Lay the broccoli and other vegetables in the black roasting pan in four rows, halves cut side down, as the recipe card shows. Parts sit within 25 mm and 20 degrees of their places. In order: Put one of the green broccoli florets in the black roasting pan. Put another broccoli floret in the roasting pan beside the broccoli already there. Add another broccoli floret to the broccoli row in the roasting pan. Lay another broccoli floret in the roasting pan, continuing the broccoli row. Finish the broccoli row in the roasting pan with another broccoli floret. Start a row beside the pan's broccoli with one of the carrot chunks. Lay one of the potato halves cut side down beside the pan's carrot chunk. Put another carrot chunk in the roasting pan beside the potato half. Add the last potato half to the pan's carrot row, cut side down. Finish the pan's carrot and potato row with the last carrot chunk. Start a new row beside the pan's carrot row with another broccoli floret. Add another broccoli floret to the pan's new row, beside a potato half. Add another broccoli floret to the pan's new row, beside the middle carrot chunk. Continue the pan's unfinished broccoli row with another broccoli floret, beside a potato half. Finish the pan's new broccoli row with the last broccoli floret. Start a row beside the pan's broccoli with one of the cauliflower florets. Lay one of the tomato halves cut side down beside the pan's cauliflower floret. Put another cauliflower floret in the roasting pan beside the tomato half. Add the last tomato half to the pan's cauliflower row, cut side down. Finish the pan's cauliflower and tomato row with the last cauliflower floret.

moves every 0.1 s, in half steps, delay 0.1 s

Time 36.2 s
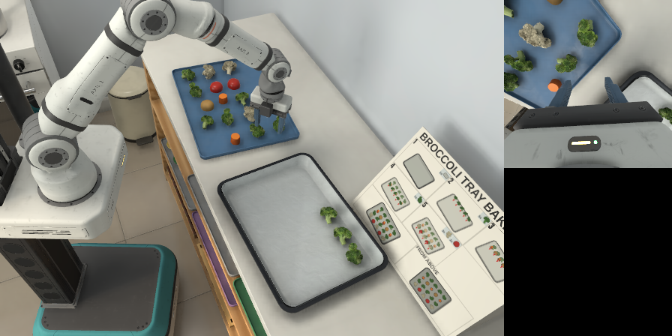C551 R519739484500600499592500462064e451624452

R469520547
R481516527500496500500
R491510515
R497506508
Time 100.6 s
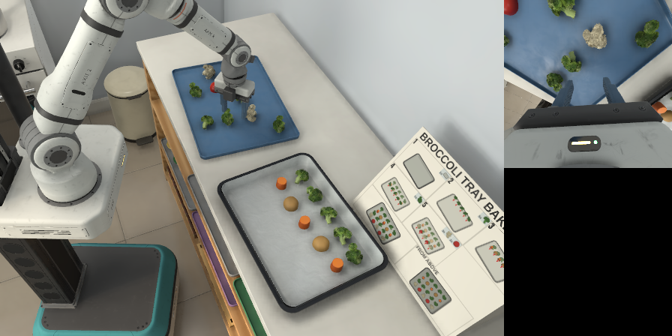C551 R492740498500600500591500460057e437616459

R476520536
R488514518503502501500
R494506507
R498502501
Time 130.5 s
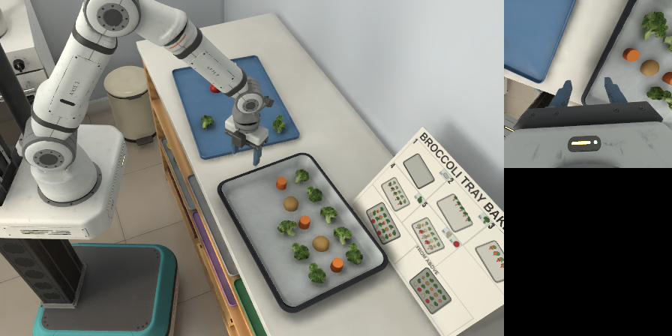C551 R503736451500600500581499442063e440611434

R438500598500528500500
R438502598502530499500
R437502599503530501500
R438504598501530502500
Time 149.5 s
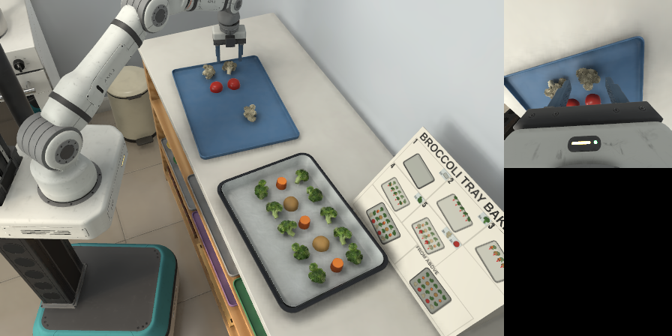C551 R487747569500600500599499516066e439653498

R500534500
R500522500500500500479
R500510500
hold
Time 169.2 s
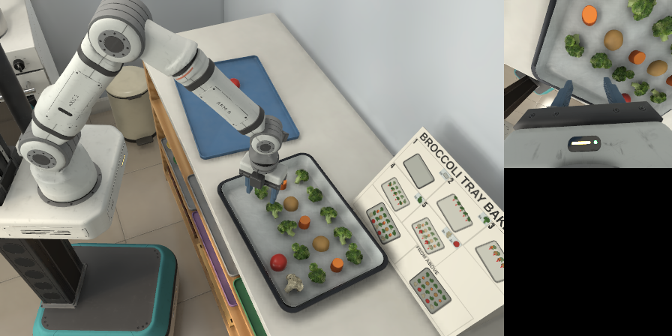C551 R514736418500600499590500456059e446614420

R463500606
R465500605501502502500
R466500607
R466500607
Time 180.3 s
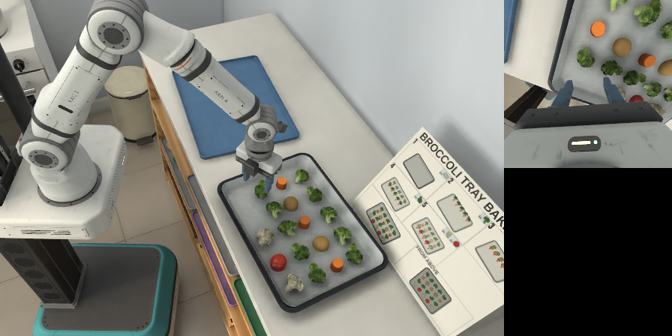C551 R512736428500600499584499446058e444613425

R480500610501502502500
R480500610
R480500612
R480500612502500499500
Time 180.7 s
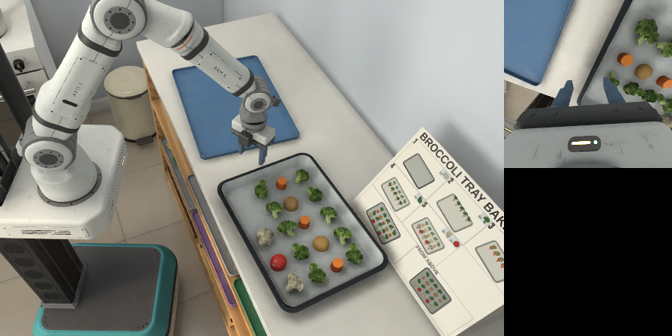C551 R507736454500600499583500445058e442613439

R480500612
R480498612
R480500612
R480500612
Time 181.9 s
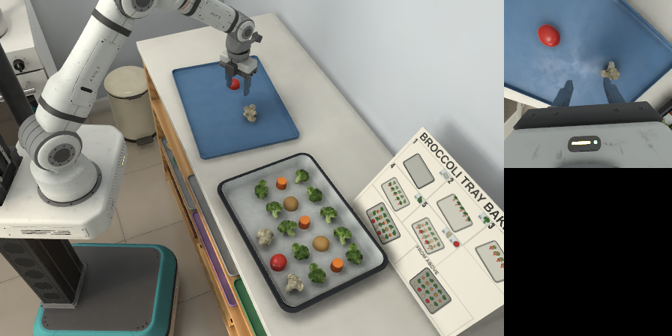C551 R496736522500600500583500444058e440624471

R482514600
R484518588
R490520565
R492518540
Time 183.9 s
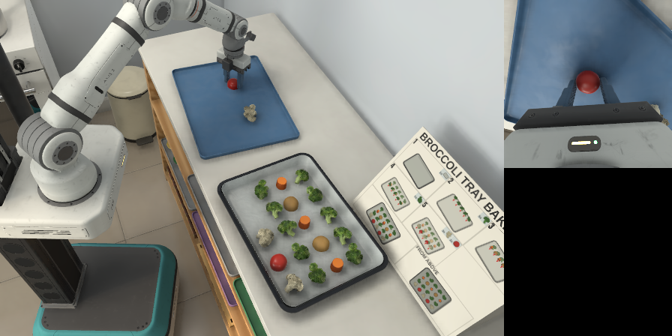C551 R492755549500600500582500443045e443645489

hold
hold
hold
hold
R500484500
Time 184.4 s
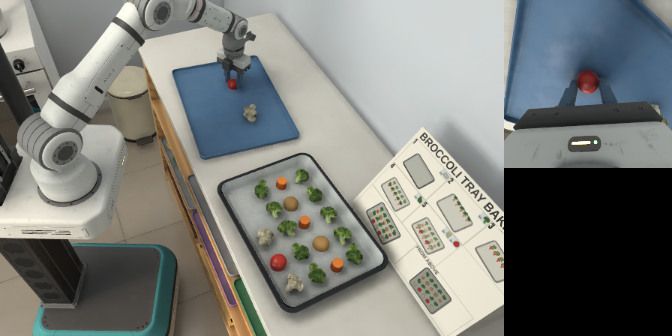C551 R492755549500600500582500443041e443645489

R499466498
R499440492
R501424480
R508426449
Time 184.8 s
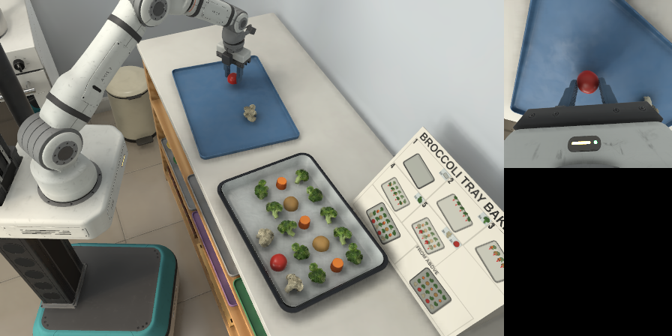C551 R492746548500600500582500443041e441641487

R512444417
R515466399500498500500
R515480393
R516492390
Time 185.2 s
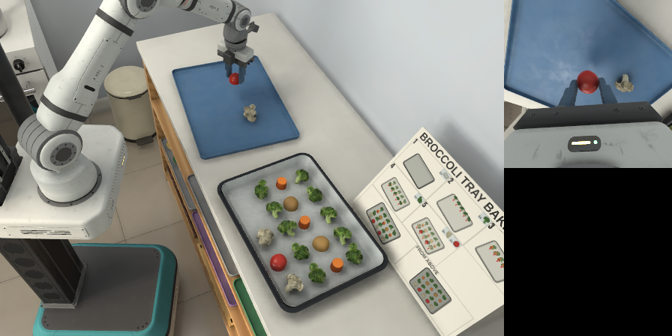C551 R495736527500600500583500444041e439626473

R516498390
R516500390
R516498390
R516498390
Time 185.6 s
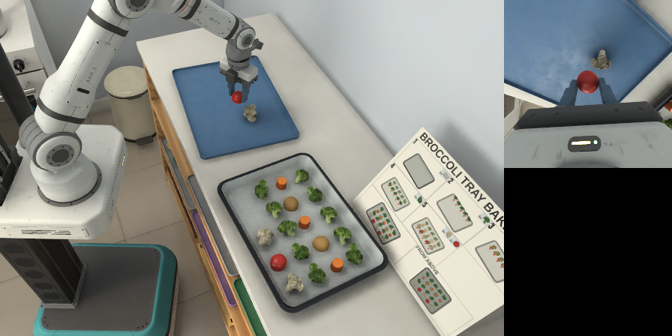C551 R497735507500600500583500444041e439620464

R516500390500498500500
R516500390
R516500390
R516500390
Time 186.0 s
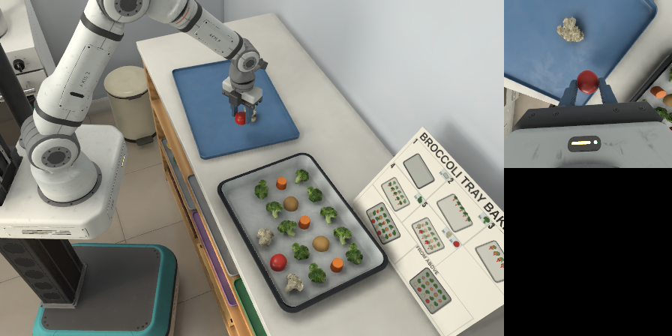C551 R501735483500600501583501445041e439615452

R516500390
R516500390497498499500
R516498390
R516498390
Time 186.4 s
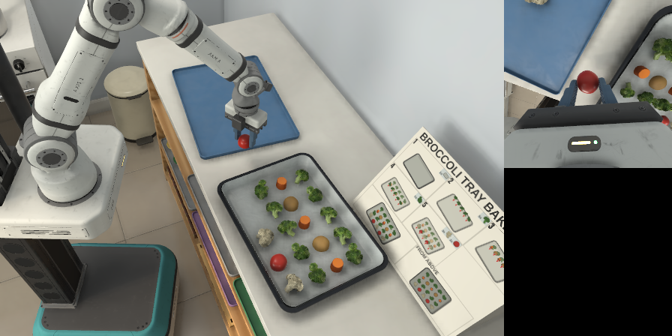C551 R504735457500600500584500446041e440612438

R516500390
R518502389
R518504389
R516508390
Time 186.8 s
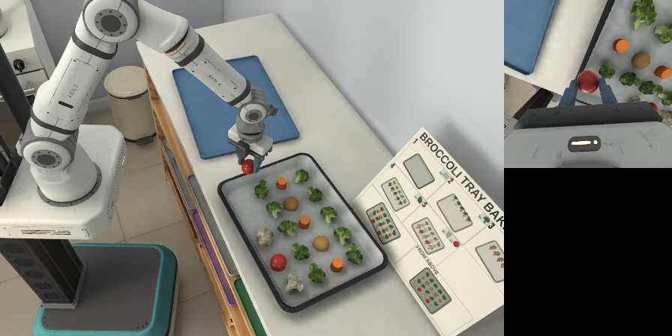C551 R507736433500600500584500445041e442611427

R515512393498498501500
R514518406
R511524422
R507522448499500498500
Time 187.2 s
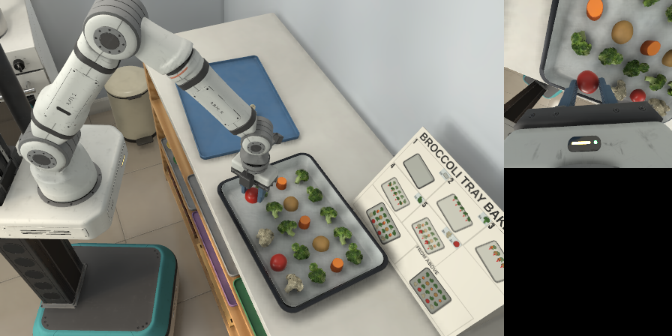C551 R510739415499600500584501446041e445613420

R503518471
R502508488
hold
R500500500
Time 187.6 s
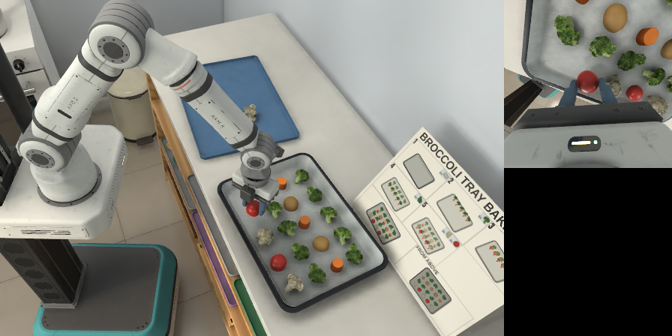C551 R511742409500600500584500446041e447615416

hold
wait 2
R501520502
R501540502
R500552500
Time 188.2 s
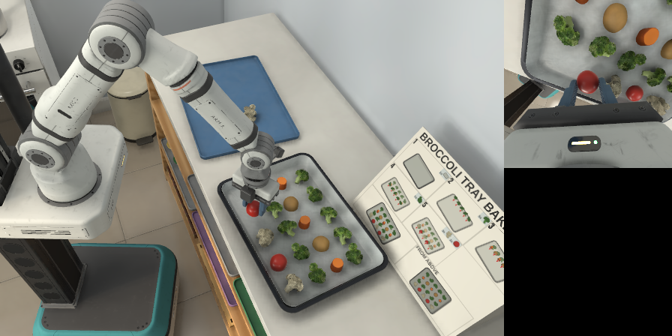C551 R511745409500600500584500446041e450617416

R500548500
R500538500
R500526500500500500510
R500512500500500500509
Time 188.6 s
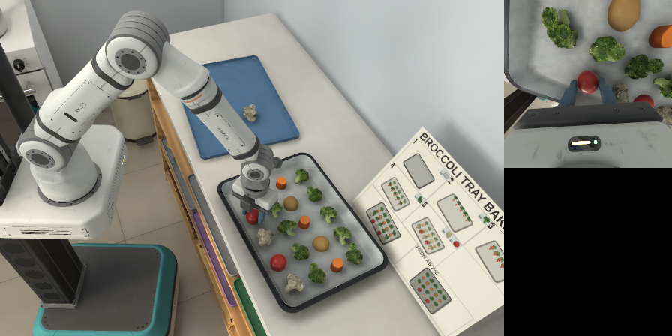C551 R511754409500600500584500446041e454621416

R500504500
R500502500
hold
hold
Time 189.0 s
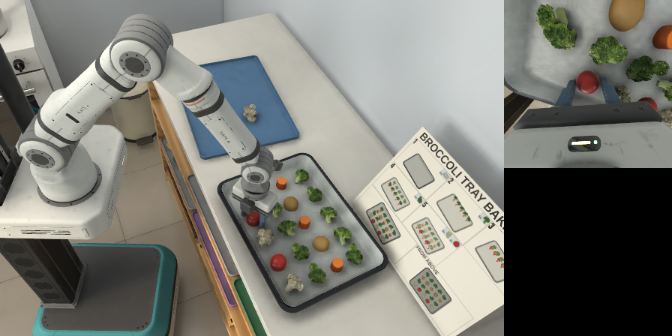C551 R511755409500600500584500446050e455622415

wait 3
R500484500
R498466501
R497438510
R497420525
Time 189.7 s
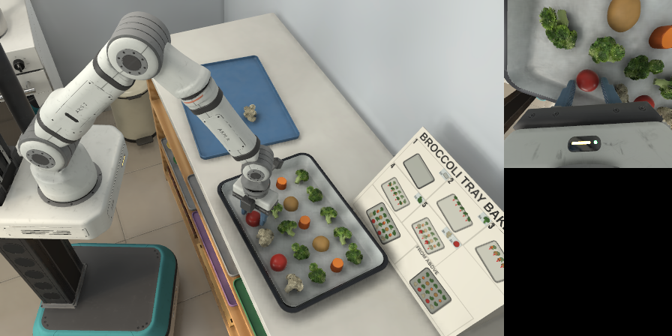C551 R511751410500600500584500446050e451618416

R497428557
R495450588500502500518
R496470607500506500500
R494484613501508502500
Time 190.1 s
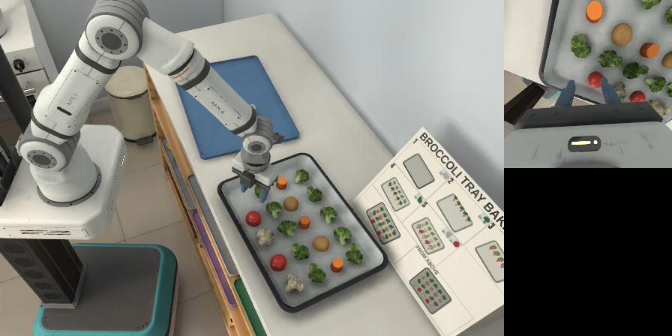C551 R510737424500600500584500445051e444612425

R495494614501508502500
R495500614500506500500
R495500614502506499500
R493500615503508501500
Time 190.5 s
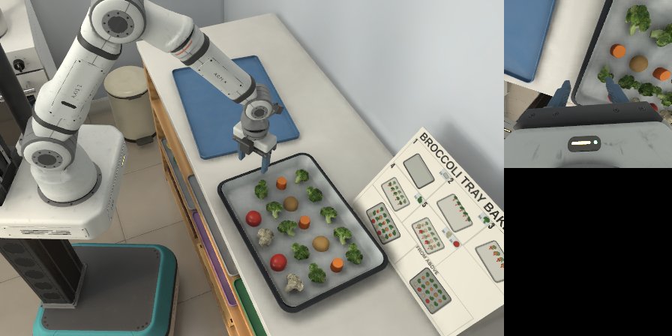C551 R509736445500600499581499441068e443613433

R493500615503508501500
R495500614502506499500
R494500613500506500500
R494502613500508500500
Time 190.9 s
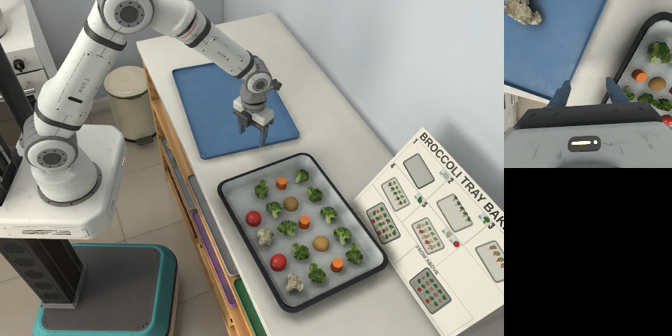C551 R508736469500600500578500437068e443615444

R495506614502508499500
R494508613503506501500
R493514604503506501500
R495520593500508500500
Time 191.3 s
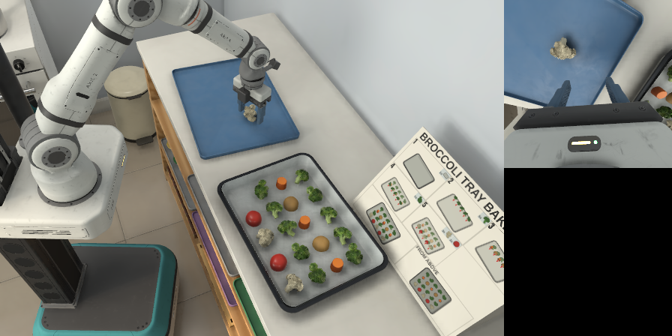C551 R507737493500600500574500433068e445620456

R497520568500506500500
R498518542502504499500
R499512520
R499506509
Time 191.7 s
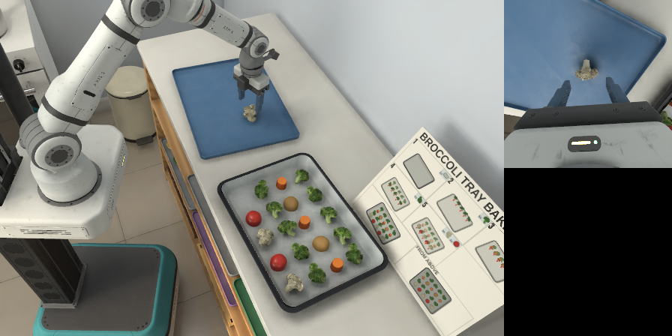C551 R507741509500600499571500430068e446626465

hold
R500500500
hold
hold
R500518496
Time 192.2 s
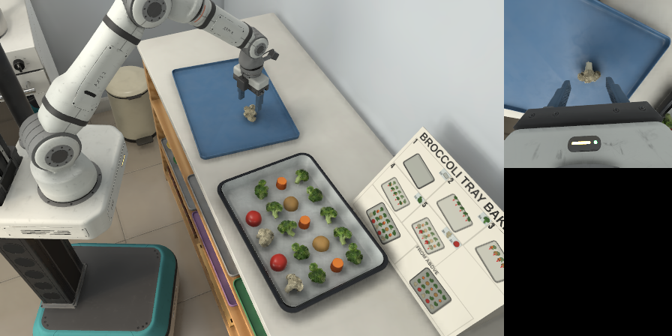C551 R506742510500600500571500430068e447627466

R501534493500498500500
R502538495
R501532497500498500500
R499528498
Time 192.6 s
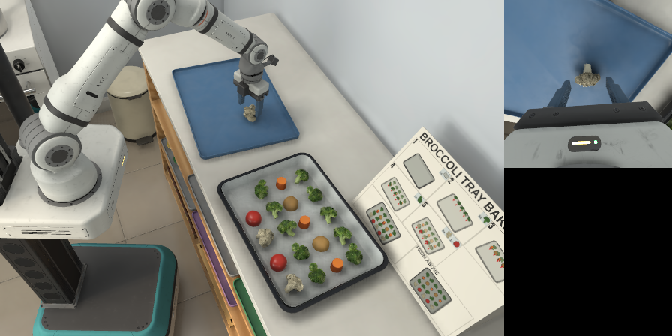C551 R507748509500600500572500430068e449629467

R499526498
R500522500
R500516500500500500478
R500510500
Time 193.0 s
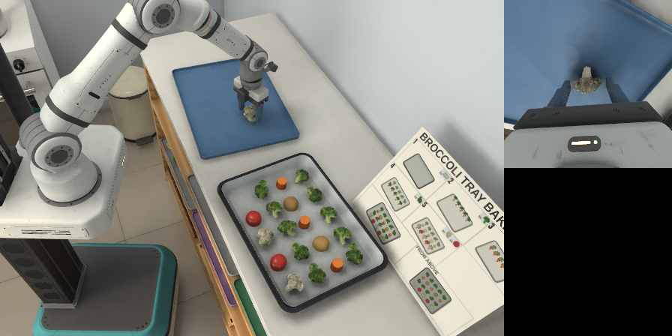C551 R507753509500600500572500431068e451632468

hold
hold
hold
hold
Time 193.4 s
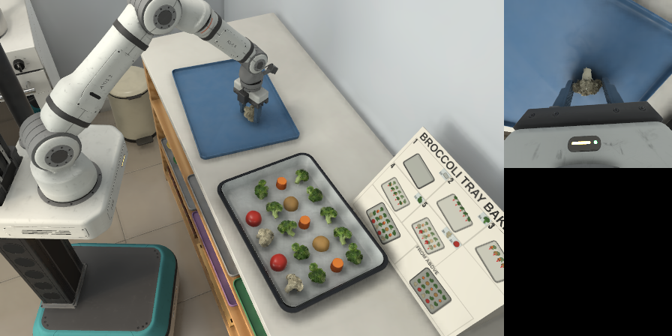C551 R507755509500600500572500431053e451633468

hold
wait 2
R498486501
R499466498
R498438490
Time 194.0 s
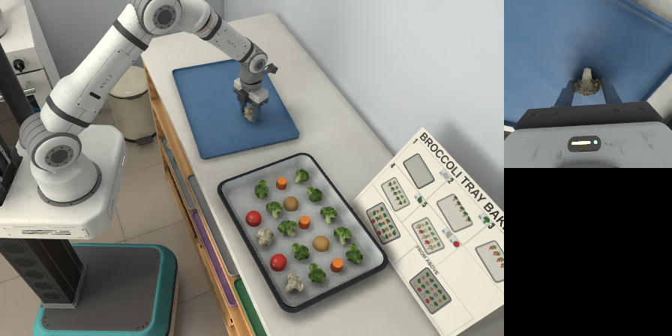C551 R507753509500600500572500431051e450631468

R497420477500502500500
R496426448500508500500
R496444415500516500500
R494468395498526501500
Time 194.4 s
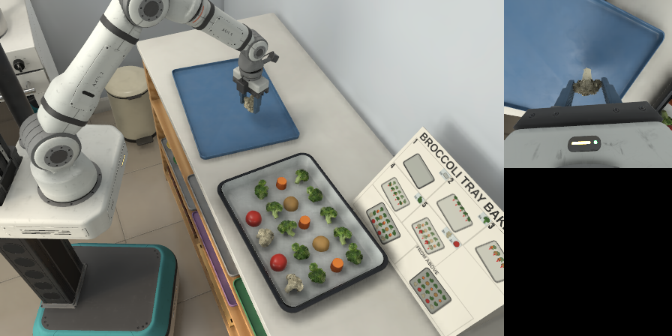C551 R506740503500600500570500429051e445623462

R494482388498534501500
R495494387498536501500
R495498387500538500500
R495500387500538500500
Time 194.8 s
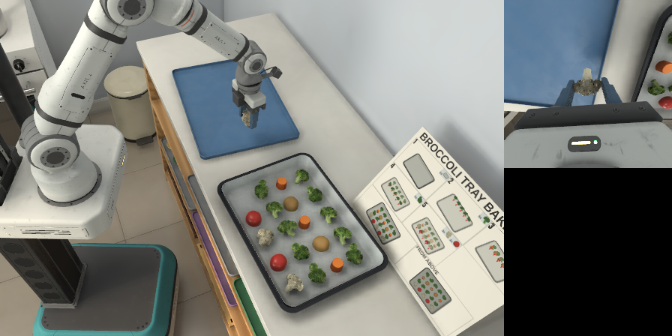C551 R505735477500600500550500413051e441614446

R493500386498538501500
R493502386498536501500
R493504386498536501500
R495508387500538500500
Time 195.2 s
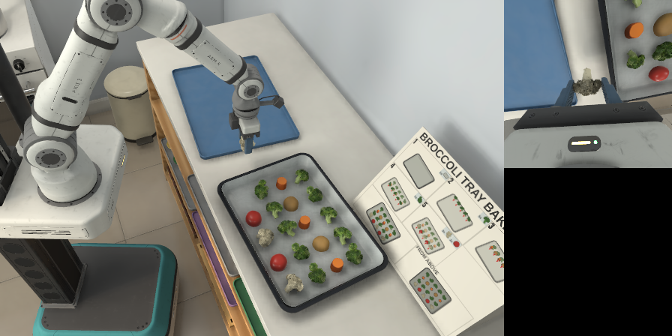C551 R503735456500600500527500404051e439611438

R494512390500536500500
R495518403498530501500
R496522420498524501500
R497524445498514501500
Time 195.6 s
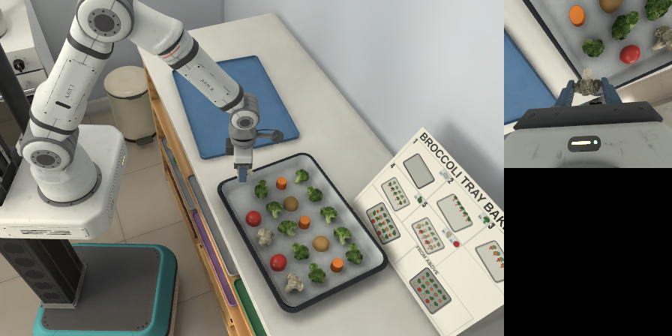C551 R502738433500600501502501400051e440610427

R498520468
R499510487499502498500
hold
R500498500500500500500
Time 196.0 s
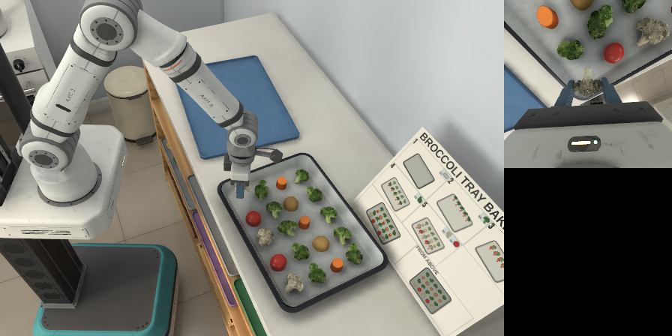C551 R501742425500600500495500400051e442611424

hold
hold
R502520499
R502542499
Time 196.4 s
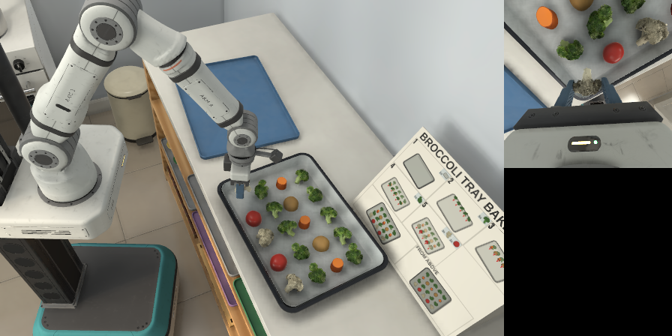C551 R502742425500600500495500400051e443612424

R502552499
R500548500
R500536500
R500526500500500500510
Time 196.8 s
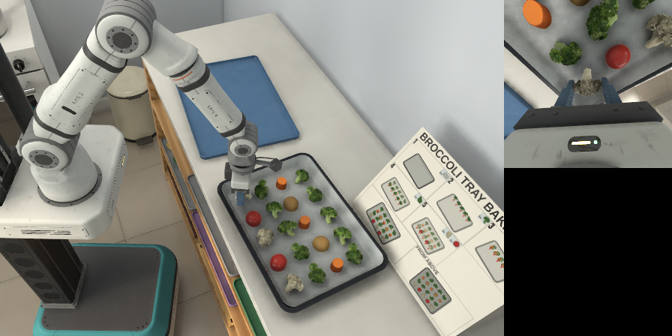C551 R502751425500600500495500400051e449616424

R500514500500500500509
hold
R500500500
R500500500
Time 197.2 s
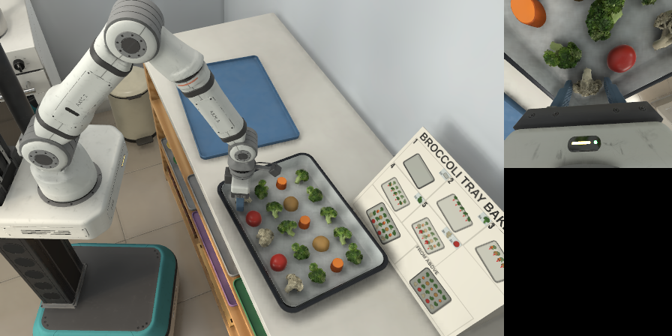C551 R502755425500600500495500400060e451618424

hold
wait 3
R500484500
R500466500
R497436499
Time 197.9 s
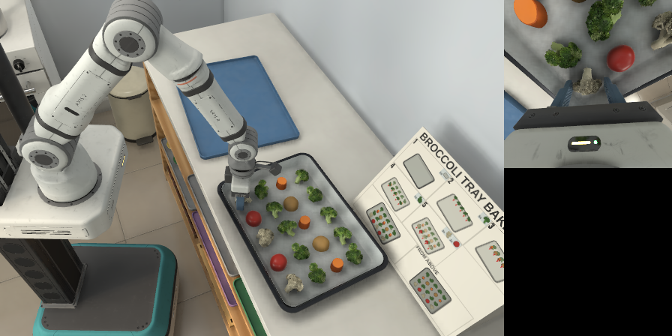C551 R502753425500600500495500400060e450617424

R494412500
R485396500
R474392500500500500521
R459396499
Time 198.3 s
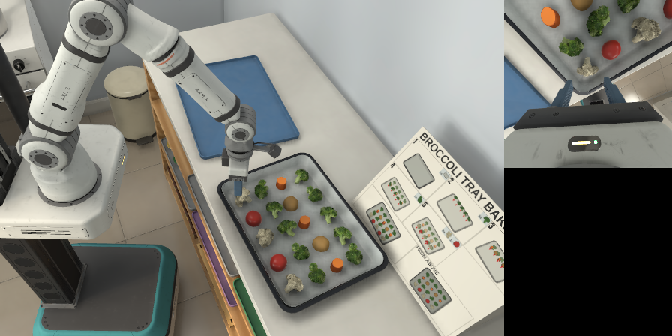C551 R500734425500600500495500400060e438609424

R444406499
R430422498
R428440497
R441462498
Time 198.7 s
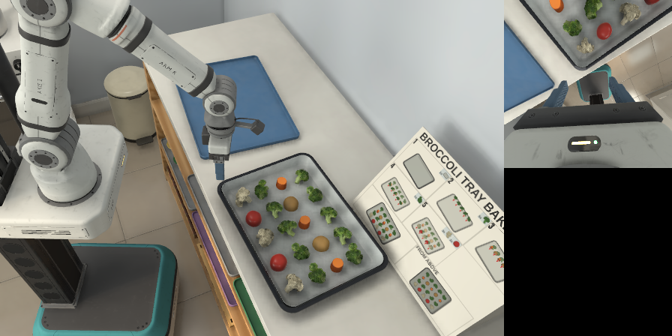C551 R487715425500600500495500400081e417600423

R459480499
R477492501
R489496500
R496498500
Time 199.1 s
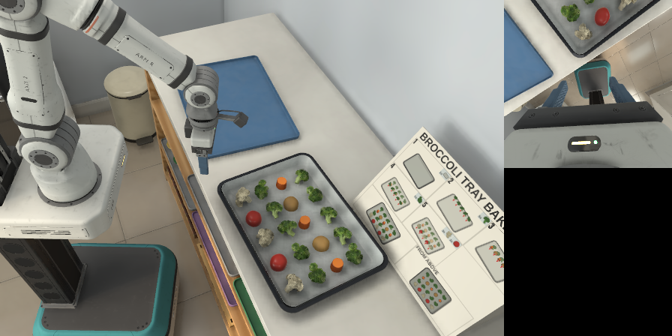C551 R479711425500600500495500400081e405597423

hold
hold
hold
hold
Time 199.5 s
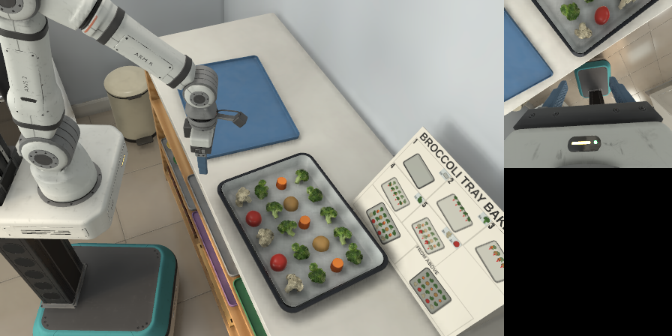C551 R479711425500600500495500400081e404597423

hold
hold
hold
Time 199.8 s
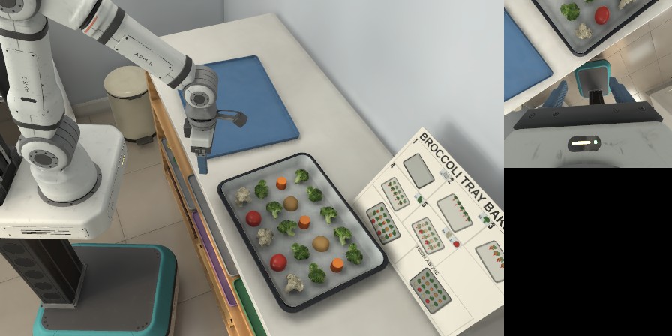C551 R479711425500600500495500400081e404597423

hold
hold
hold
hold
hold
hold
hold
hold
R500500500
done
